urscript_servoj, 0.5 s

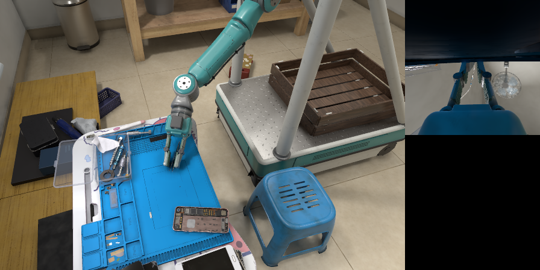R joints -27 7 59 76 -31 88, 784 382 22, 41 78 -47, -88 47 0, 18. Camera 859 896 673, -21 -66 -72, -95 30 1
servoj([-0.4790, 0.1177, 1.0283, 1.3209, -0.5427, 1.5429])
rq_move(207)

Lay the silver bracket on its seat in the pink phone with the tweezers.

servoj([-0.4822, 0.1177, 1.0246, 1.3259, -0.5393, 1.5388])
rq_move(255)
